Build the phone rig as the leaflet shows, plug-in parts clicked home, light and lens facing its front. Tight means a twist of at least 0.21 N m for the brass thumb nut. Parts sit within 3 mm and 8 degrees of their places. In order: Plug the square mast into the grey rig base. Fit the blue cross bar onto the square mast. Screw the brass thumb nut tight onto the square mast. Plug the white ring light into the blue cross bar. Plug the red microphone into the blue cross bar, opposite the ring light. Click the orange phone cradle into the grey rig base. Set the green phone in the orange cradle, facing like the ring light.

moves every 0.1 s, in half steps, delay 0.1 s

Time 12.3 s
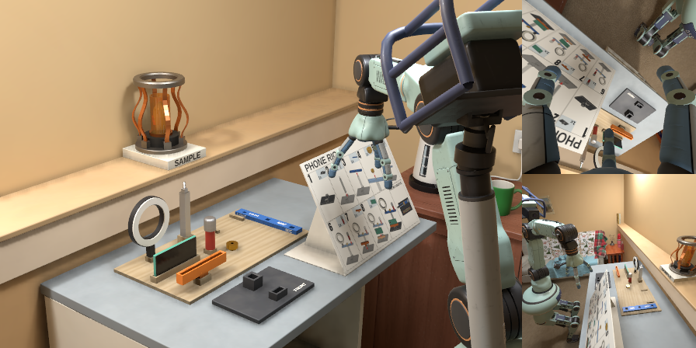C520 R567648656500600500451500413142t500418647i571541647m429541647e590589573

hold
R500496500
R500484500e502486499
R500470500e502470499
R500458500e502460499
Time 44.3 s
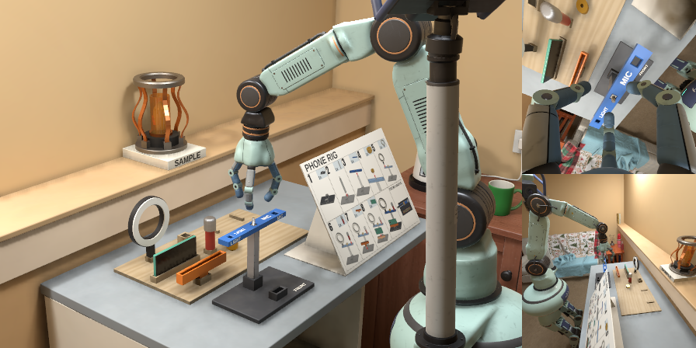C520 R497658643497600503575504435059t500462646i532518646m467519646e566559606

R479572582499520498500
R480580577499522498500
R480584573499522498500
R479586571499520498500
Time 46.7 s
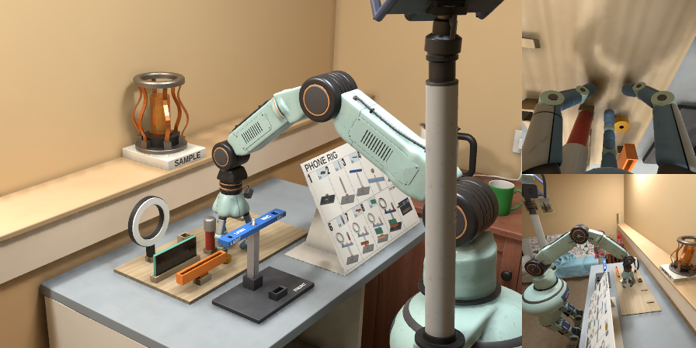C520 R484707679500600500551500414043t500470646i525515646m474515646e540596635

Rt500504500i496497500m504497500
Rt500504500i496497500m504498500
Rt500504500i496497500m504498500
R500498500t500504500i496498500m504498500
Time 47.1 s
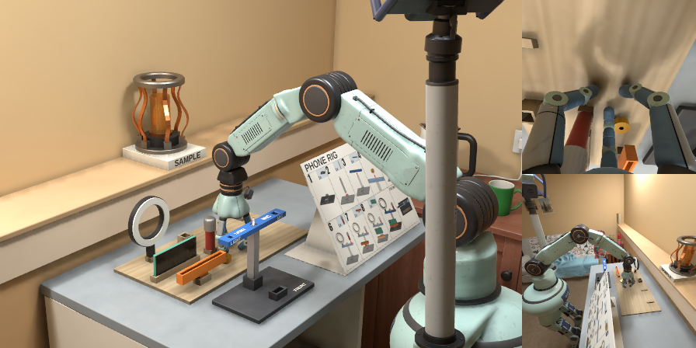C520 R484707679500600500551500414032t500475646i521512646m479512646e540596635

R500492500t500504500i496498500m504498500
R500486500t500504500i496498500m504498500
R500482500t500504500i496498500m504498500
R500478500t500504500i496498500m504498500
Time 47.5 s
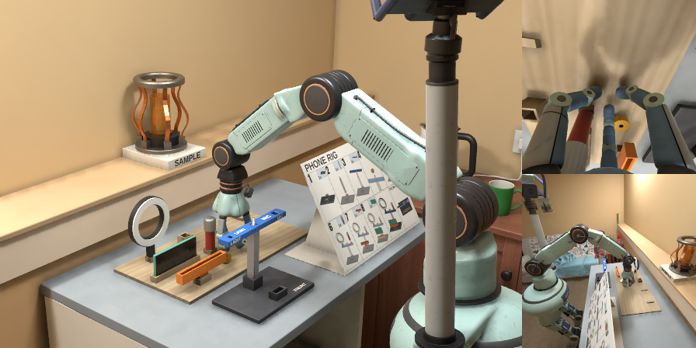C520 R484705680499600500551500414022t500480646i516509647m483510646e540595634

R500478500t500504500i496498500m504497500
R500482500t500504500i496497500m504497500
Rt500504500i496497500m504497500
R500496500t500504500i496497500m504498500
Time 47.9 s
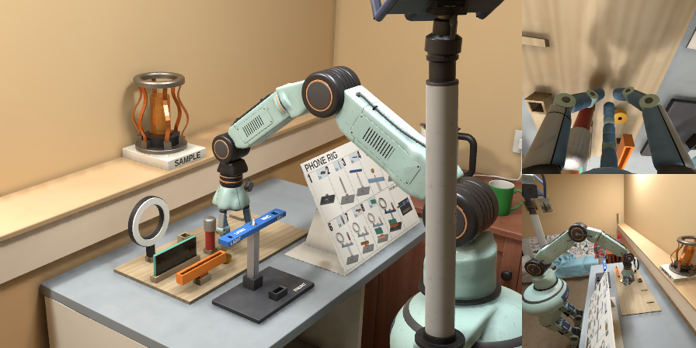C520 R484701679499600500551500414012t500485646i512507647m488507647e541593633

Rt500504500i495498500m505498500
Rt500504500i495498500m505498500
Rt500504500i495497500m505497500
Rt500504501i496497500m505497500
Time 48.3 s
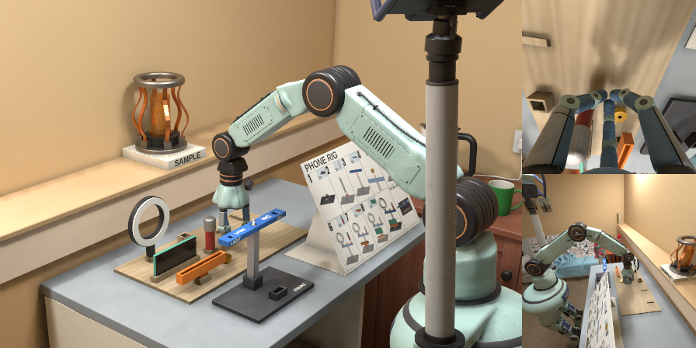C520 R484701679499600500551500414002t500490646i507504647m492505647e541593633

R499500498499502498500t500494500i506503499m494503499
R500496483499512498500t500482500i517510499m484510499
R501490465500524500500t500472499i526515499m474515499
R501488450502540499500i522513500
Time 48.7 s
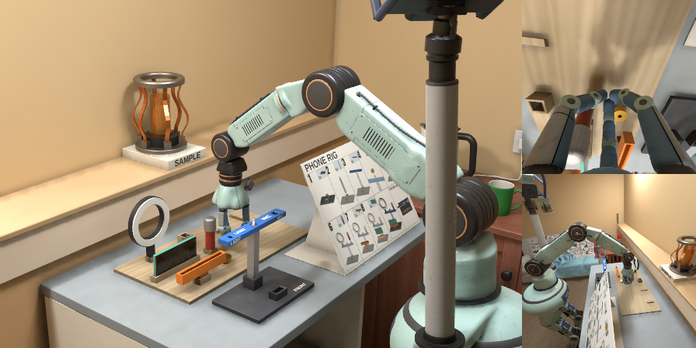C520 R484700677500600499545499411019t500480647i515508647m485509646e541591631

R499488444502552499500m486508500
R492492449500550500500
R488494460500542500500
R487496473499528498500
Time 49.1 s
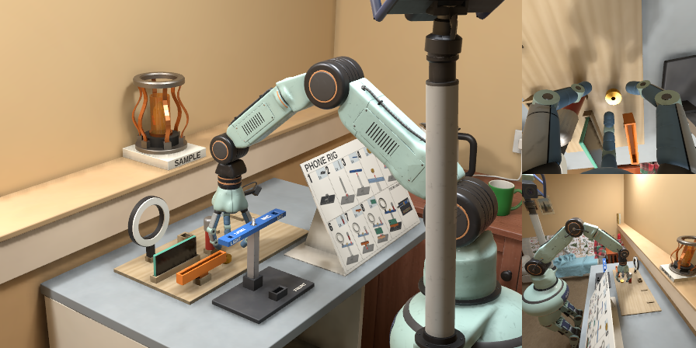C520 R483698666500600500512500401058t500463646i532519647m468519647e541586625

R489494483499514498500
R492496490498506501500
hold
hold
